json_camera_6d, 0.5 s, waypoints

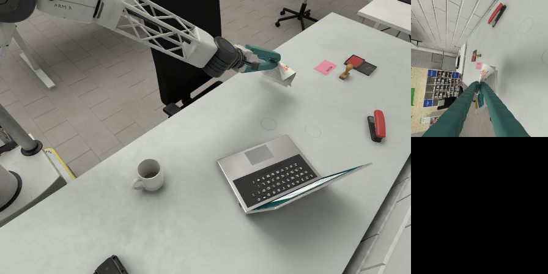R 292 -334 1036, 62 -22 75, -34 79 51, 2. Camera 1535, 4 -61 -79
{"arm": {"position": [0.292, -0.334, 1.036], "rotation": [0.706, 0.577, -0.411, -0.343, 0.786, 0.515], "gripper": 0.002}}

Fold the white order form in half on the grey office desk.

{"arm": {"position": [0.286, -0.311, 1.050], "rotation": [0.704, 0.581, -0.408, -0.230, 0.731, 0.642], "gripper": 0.005}}
